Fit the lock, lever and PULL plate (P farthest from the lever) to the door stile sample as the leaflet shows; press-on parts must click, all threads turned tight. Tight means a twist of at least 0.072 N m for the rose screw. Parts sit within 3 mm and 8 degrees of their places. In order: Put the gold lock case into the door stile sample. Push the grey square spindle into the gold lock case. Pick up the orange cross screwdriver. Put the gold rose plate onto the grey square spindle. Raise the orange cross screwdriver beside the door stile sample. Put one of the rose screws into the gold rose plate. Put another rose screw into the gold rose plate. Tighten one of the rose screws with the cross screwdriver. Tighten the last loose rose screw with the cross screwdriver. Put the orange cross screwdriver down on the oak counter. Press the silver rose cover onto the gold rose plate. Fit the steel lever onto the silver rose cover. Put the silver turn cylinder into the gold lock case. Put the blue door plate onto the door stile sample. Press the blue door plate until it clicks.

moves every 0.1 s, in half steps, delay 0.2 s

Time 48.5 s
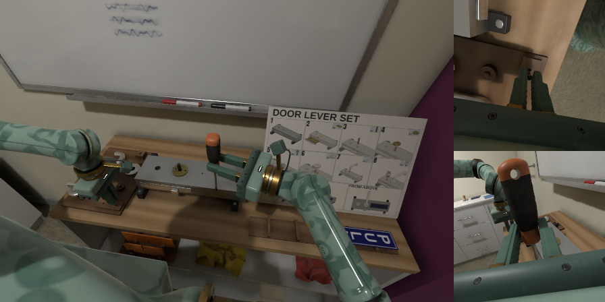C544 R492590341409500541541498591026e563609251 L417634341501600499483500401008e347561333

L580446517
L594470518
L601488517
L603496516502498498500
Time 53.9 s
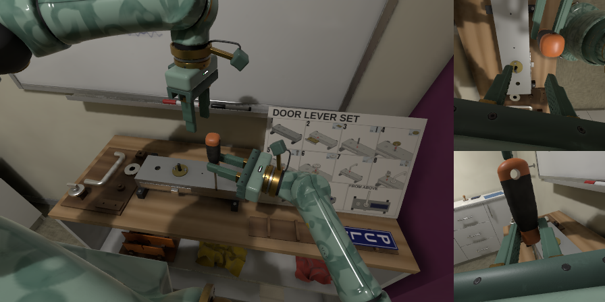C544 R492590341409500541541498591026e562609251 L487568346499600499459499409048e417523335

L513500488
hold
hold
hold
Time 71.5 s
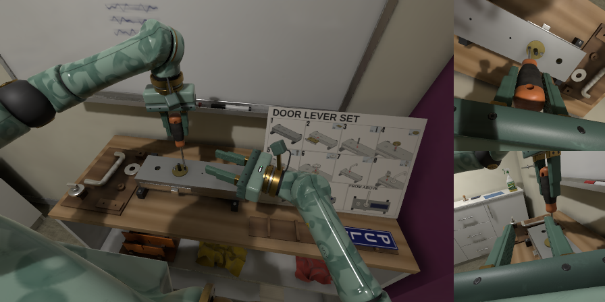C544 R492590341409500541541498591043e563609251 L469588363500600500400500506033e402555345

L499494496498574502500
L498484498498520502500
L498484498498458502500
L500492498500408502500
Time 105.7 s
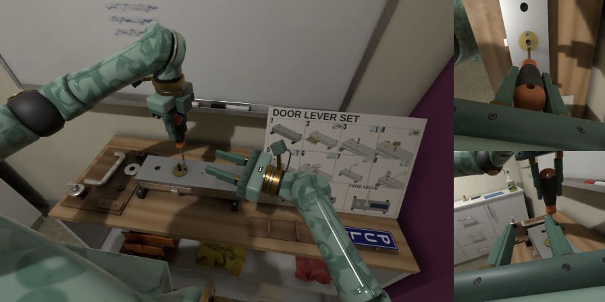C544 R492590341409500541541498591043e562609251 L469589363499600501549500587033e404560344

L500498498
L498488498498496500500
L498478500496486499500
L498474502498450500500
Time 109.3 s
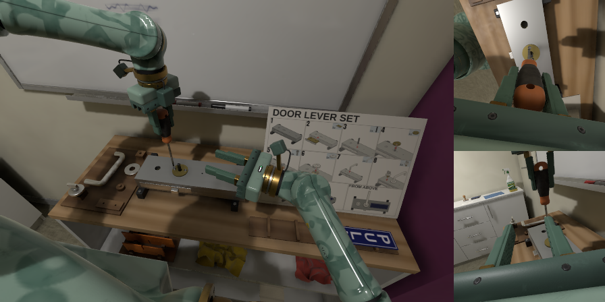C544 R492590341409500541541498591043e563609251 L460586364499600499553501585033e397512335

hold
hold
L498510500
L498518502500508500500
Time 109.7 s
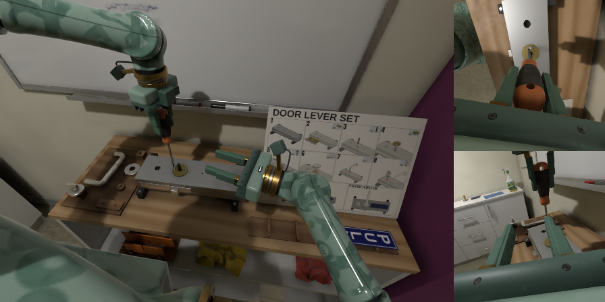C544 R492590341409500541541498591043e563609251 L460586364499600499548501587033e397512334

L498514502500550500500
L500504500500594500500
L500502498498618500500
L500502500498624500500
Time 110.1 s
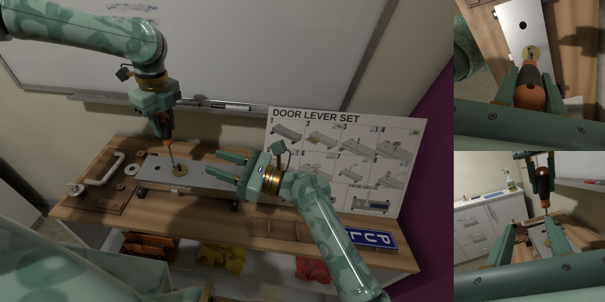C544 R492590341409500541541498591043e563609251 L460588364499600500575501566033e395516337

L500502498498624500500
L500502498498622500500
L500504498498624500500
L500504498498622500500
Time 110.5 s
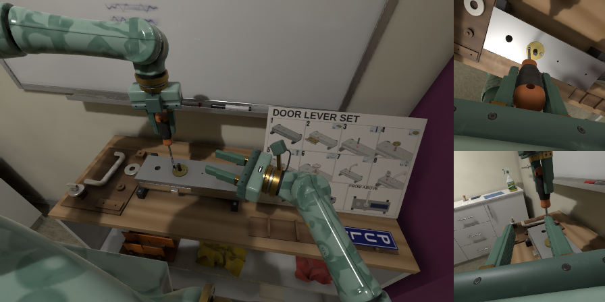C544 R492590341409500541541498591043e563609251 L460588364500600500600500493033e393523340

L501502496500622500500
L501502496500622500500
L501502496500624500500
L498502498498622500500
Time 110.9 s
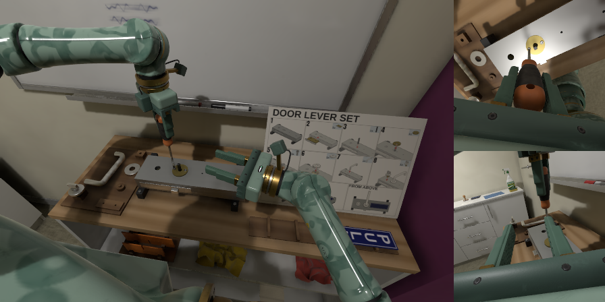C544 R492590341409500541541498591043e563609251 L460589364500600500557500418033e391533344

L498502498498624500500
L499502496498624498500
L499502496500624498500
L499502496498622500500
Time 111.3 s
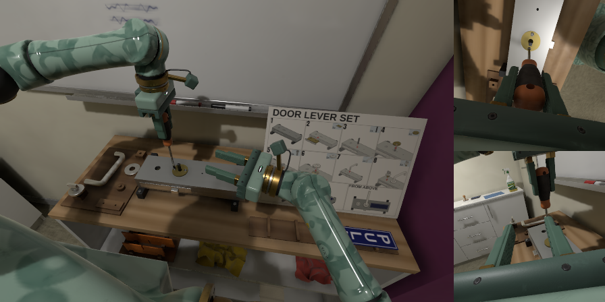C544 R492590341409500541541498591043e563609251 L460589364500600500472500404033e391542345

L499502496498622500500e510550502
L499502496498624500500
L499502496498622498500
L497502497498624498500e502518498
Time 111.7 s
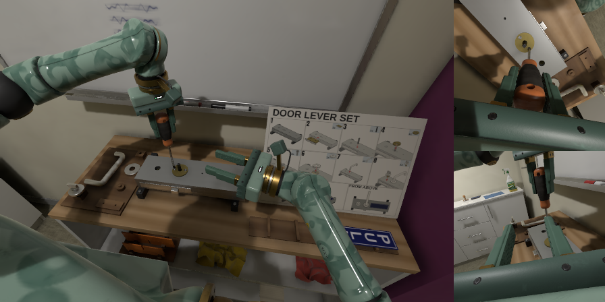C544 R492590341409500541541498591043e563610251 L460589364500600500404500473033e393553346

L498502498498624500500e500506498
L498500498498616500500e500496500
L500492498498574502500
L501484496498520500500
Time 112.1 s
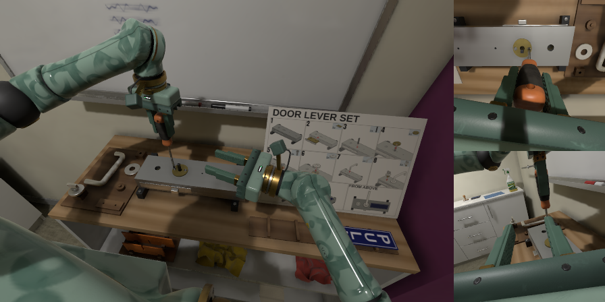C544 R492590341409500541541498591043e562609251 L459589364500600500412500548033e393556346

L501484496498456500500
L500492498500408502500
L500496500500386502500
L500498498500382500500
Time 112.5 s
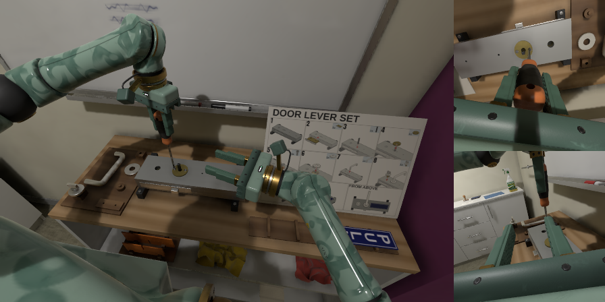C544 R492590341409500541541498591043e562609251 L460587363500600499412501547033e393553346

L500498498500384500500e493464496
L502498500500382502500
L502498500500382502500
L502498500502382500500
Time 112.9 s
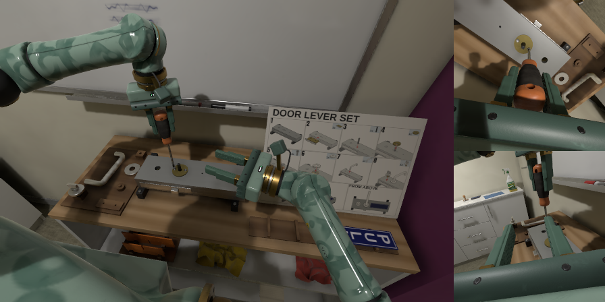C544 R492590341409500541541498591043e562609251 L460587363500600499411499454033e391541345

L500498500502382500500
L500496500500382500500
L500496500500380500500
L500498502500382502500
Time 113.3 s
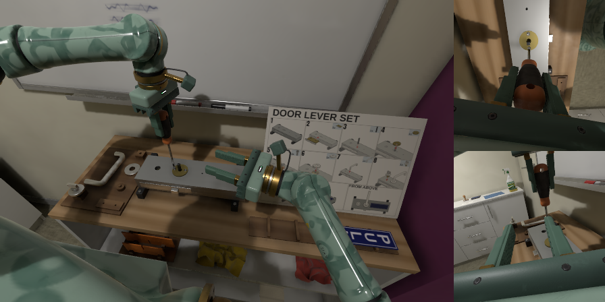C544 R492590341409500541541498591043e562609251 L460587364500600500467500406033e391534344

L500498500500384502500
L500498500500384500500
L498498500500380500500
L498498500500382500500
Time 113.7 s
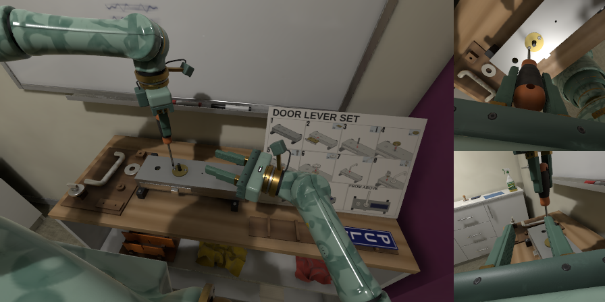C544 R492590341409500541541498591043e562609251 L460587364499600499560500420033e393523340

L498496502500384500500
L498498502500384500500e506480489
L498498500500384500500e500500500
L498498498500382502500e498504502
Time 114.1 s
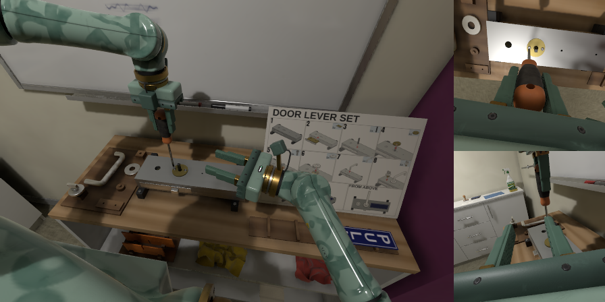C544 R492590341409500541541498591043e562609251 L460586364499600499599500483033e395517337

L498496498500384502500
L498500498500390500500
L498508500502428500500
L498516500502482500500
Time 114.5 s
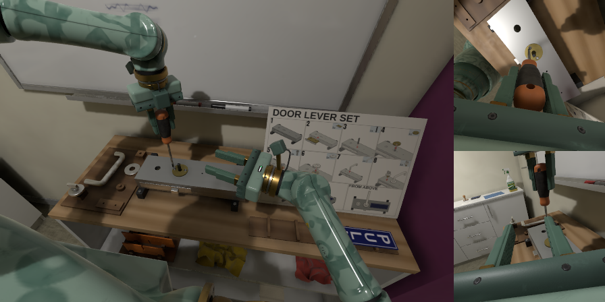C544 R492590341409500541541498591043e563609251 L460586364499600498577502563033e396516337

L500512498500546500500
L500504498500594500500
L500502498498616500500
L500502500498622500500
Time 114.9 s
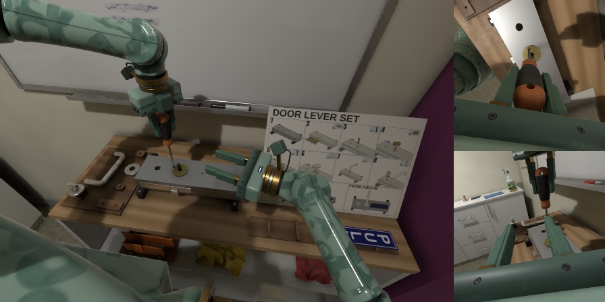C544 R492590341409500541541498591043e563609251 L460589364499600500579501561033e396515336

L500502498498624500500
L500502498498624500500
L500502498498624500500
L498502498498622500500
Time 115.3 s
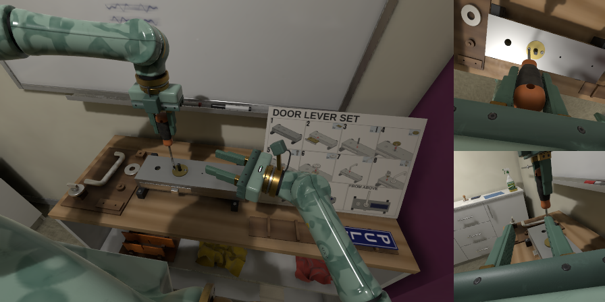C544 R492590341409500541541498591043e563609251 L460589364499600500597501477032e393524341

L498502498498622500500
L499502496498622500500
L499502496500624500500
L499502496500624500500
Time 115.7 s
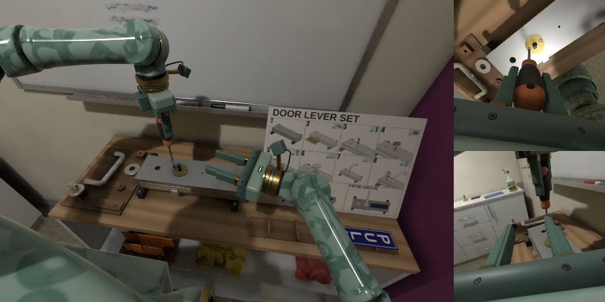C544 R492590341409500541541498591043e563609251 L460589364500600500533500405032e391536344

L498502498498622500500
L498502498498622500500
L499504496498622500500
L497504495498624500500e508552502
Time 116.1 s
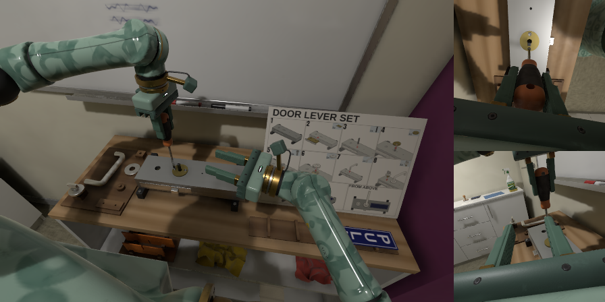C544 R492590341409500541541498591043e563609251 L460589364500600500456500410032e391543345

L497504495498624500500
L497504497498624500500
L498504498498622500500e506532499
L498504498498622500500e502516500
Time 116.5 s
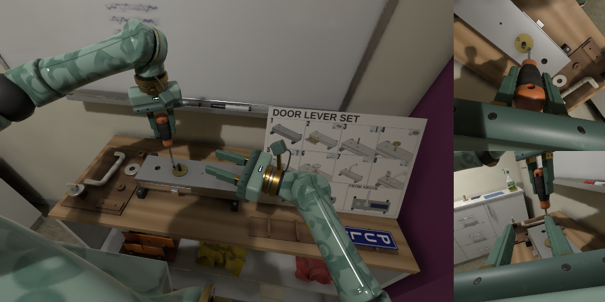C544 R492590341409500541541498591043e562609251 L460589364500600500402500478032e392552346

L498504498498624500500e500506500
L498504500498616500500e498502500
L498504498496572499500
L498504498498528500500
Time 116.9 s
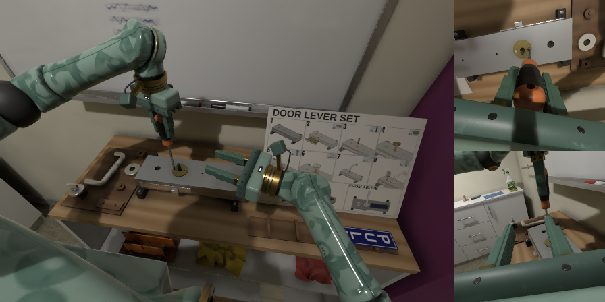C544 R492590341409500541541498591043e563609251 L459589364500600500422500562032e393556346

hold
hold
L500494498
L500486498498492502500
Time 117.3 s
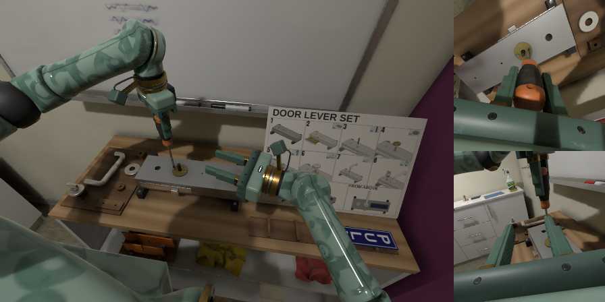C544 R492590341409500541541498591043e562609251 L459589364500600500437500578032e393556346

L501484496498452502500
L501490496500408500500
L500496498500386500500
L500498498500382500500
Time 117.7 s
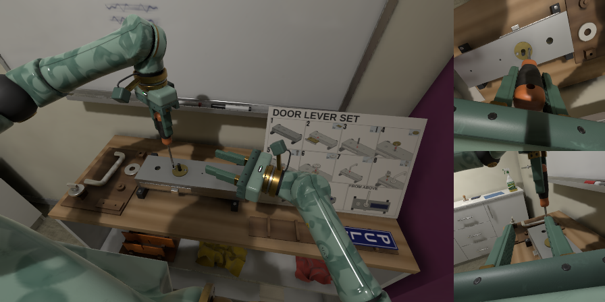C544 R492590341409500541541498591043e563609251 L460587363500600499421501561032e393553346

L502498498500382500500
L502498500500382502500
L500498500500384502500
L500498500500384500500
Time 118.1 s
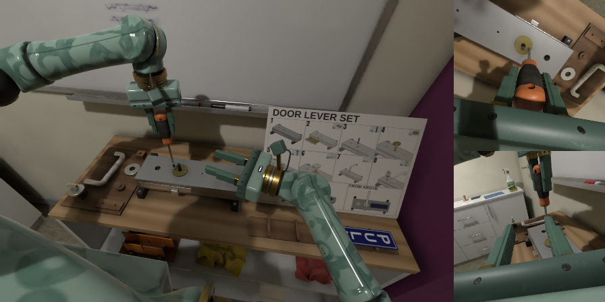C544 R492590341409500541541498591043e563609251 L460587363500600499405500469032e391541345

L502498500500382500500
L502496500500380502500
L500496500500382502500
L500498500500384500500
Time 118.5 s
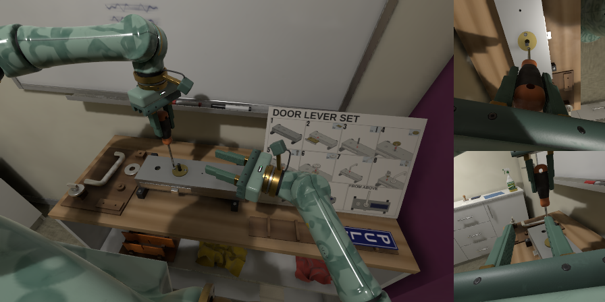C544 R492590341409500541541498591043e563609251 L460587364500600499453499412032e391534344

L500498500502382500500
L500498500500382502500
L500498502500382502500
L498498502500382500500
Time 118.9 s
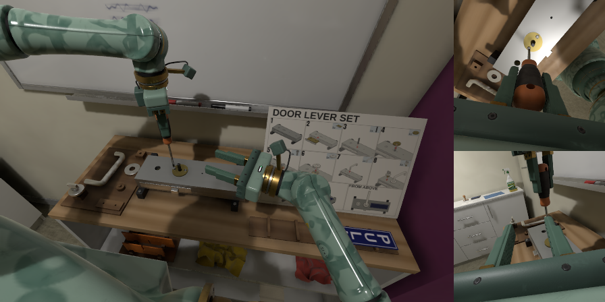C544 R492590341409500541541498591043e562609251 L460587364500600500536500407032e392525341

L498498500500384500500e509474488
L498498500500384500500e504486493
L498498500500384500500e502496498
L498498500500384500500e500496498
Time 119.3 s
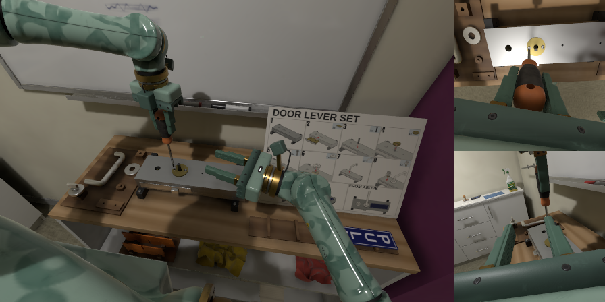C544 R492590341409500541541498591043e562609251 L460587364500600499595500467032e395517338

L498498498500382502500e498500500
L498500498500390502500e500500500
L498508498500430500500
L498516498500480500500
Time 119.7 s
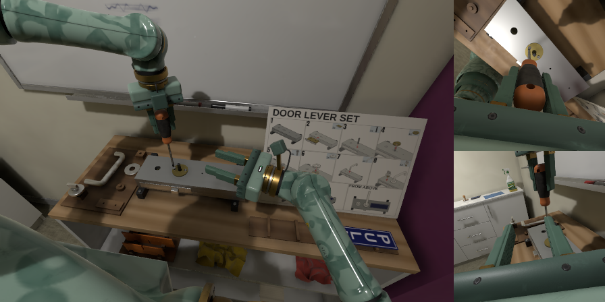C544 R492590341409500541541498591043e563609251 L460587364499600498587502549032e395517337

L500512500500546500500
L500508500500596500500
L500508500500618498500
L500504498498624500500
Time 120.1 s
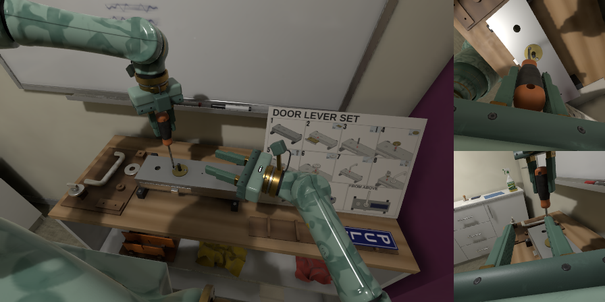C544 R492590341409500541541498591043e562609251 L460589364499600499592501538032e394520339

L500502498498624500500
L500504498498624500500
L498504498498624500500
L499504496498626500500
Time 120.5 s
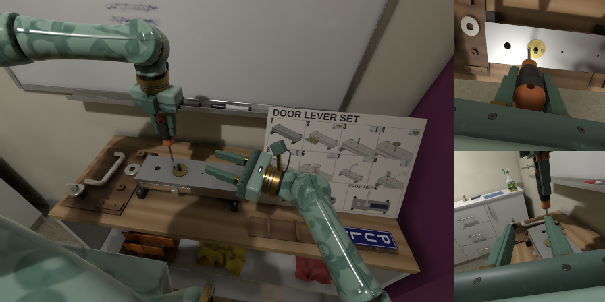C544 R492590341409500541541498591043e562609251 L460589364499600500593500462032e392528342

L499504496500624500500
L499504496500626500500
L498504498498626500500
L498504498498624500500
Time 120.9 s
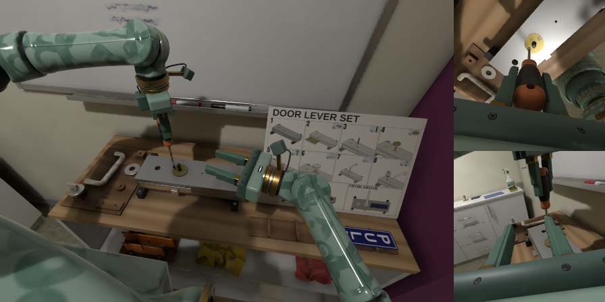C544 R492590341409500541541498591043e562609251 L460589364500600500517500401032e391539345

L498504498498622500500
L499504496498622500500
L499504496498624500500
L497504495498626498500
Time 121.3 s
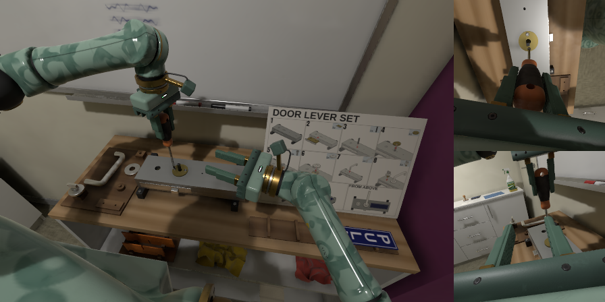C544 R492590341409500541541498591043e562609251 L460589364500600500443500418032e391546346

L497504497498626498500
L497504497498624500500
L498504498498622500500e504520499
L498504500498624500500e500506500
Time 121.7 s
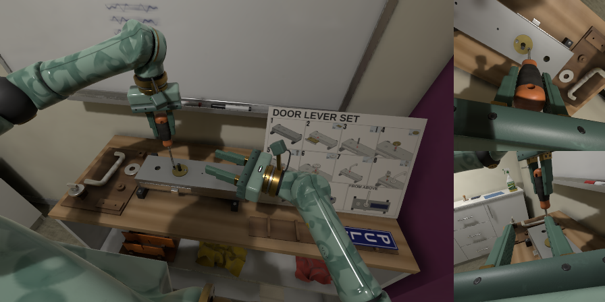C544 R492590341409500541541498591043e562609251 L460589364500600500400500494032e393554346

L498504500498624500500e500502500
L498502500498616500500
L498494498498574500500
L500486498498522500500
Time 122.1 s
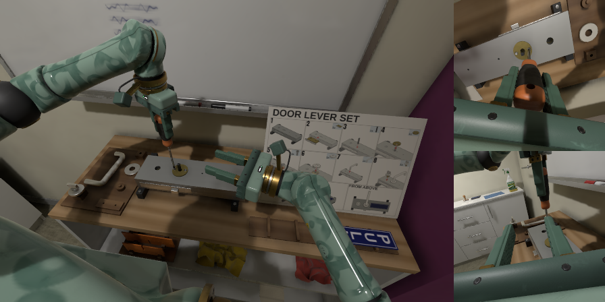C544 R492590341409500541541498591043e562609251 L459589364500600500432500574032e393556346

L501486496498458500500
L501492496500410502500e492470500
L500496498500386502500
L500498498500382500500
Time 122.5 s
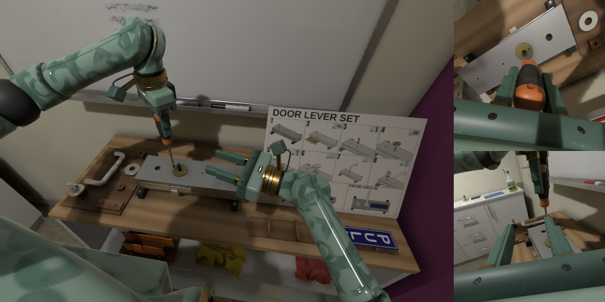C544 R492590341409500541541498591043e562609251 L459587364500600499432501573032e394555346

L500498500500382500500
L502498500500384500500
L502498500500382502500
L502498500500380502500
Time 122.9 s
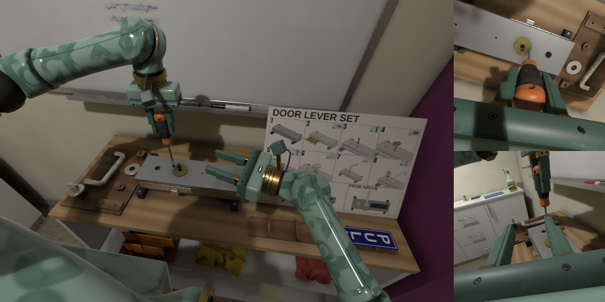C544 R492590341409500541541498591043e562609251 L460587363500600499400500496032e391547346

L502498500500384500500
L500498500502382500500
L500498500500384502500
L500496500500382500500
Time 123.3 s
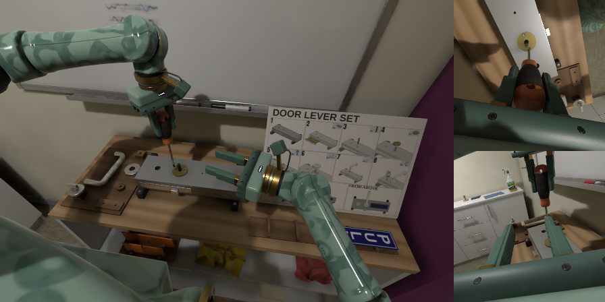C544 R492590341409500541541498591043e562609251 L460587364500600499438500422032e391537345

L500498500500382500500
L500498500500382500500
L500498500500384502500
L500498500500382502500
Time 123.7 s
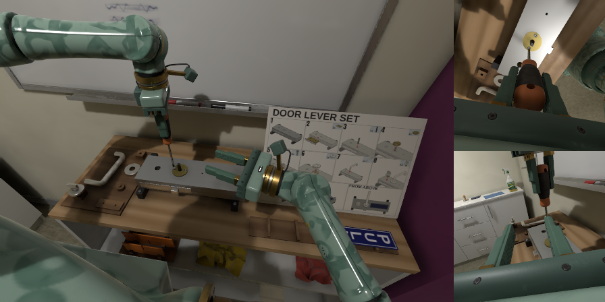C544 R492590341409500541541498591043e562609251 L460587364500600499520499402032e391528342

L498498500500382500500
L498496502500382500500
L496496501500384500500e508478490
L498498500500382500500e503492497
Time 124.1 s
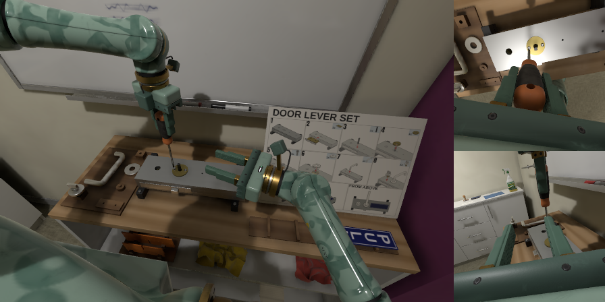C544 R492590341409500541541498591043e562609251 L460587364500600499588500452032e394520339

L498500498500382500500e498502502
L498498498500392502500e498504502
L498498498500430502500
L500498500500474500500
